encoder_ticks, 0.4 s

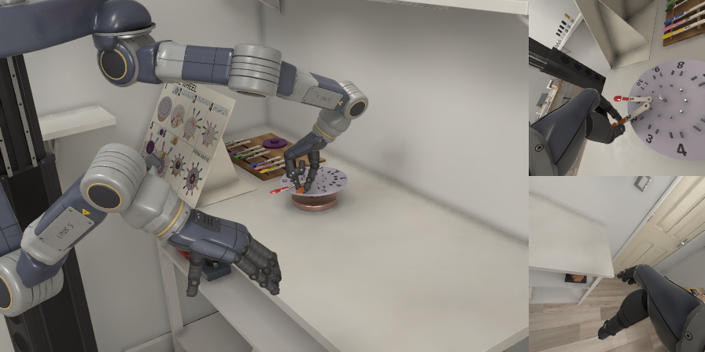R joints 2 42 -10 87 31 -92 -19, 568 -69 1009, 1 13 -99, 77 63 9, 96, tips 15 -12 123, 21 106 124, 4 106 125, -13 107 122, -28 104 102. L joints 12 87 115 65 57 94 -54, 328 468 891, 6 -14 -99, 93 36 1, 0, tips 15 -36 124, 16 -56 126, 7 -44 67, -9 -40 60, -21 -39 55. Torso joints 616. Base. Camera 1067 -600 1496, -57 71 -41, 80 60 -7
2072,2530,1940,3039,2404,1002,1829,96,15,-12,123,21,106,124,4,106,125,-13,107,122,-28,104,102,2185,3033,3361,2788,2700,3119,1437,0,15,-36,124,16,-56,126,7,-44,67,-9,-40,60,-21,-39,55,616,0,0,2048

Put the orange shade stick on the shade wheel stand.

2072,2530,1940,3039,2404,1002,1829,96,15,-12,123,21,106,124,4,106,125,-13,107,122,-28,104,102,2201,3028,3369,2771,2697,3131,1419,0,16,-43,122,17,-48,124,7,-44,67,-10,-40,60,-21,-39,54,616,0,0,2048
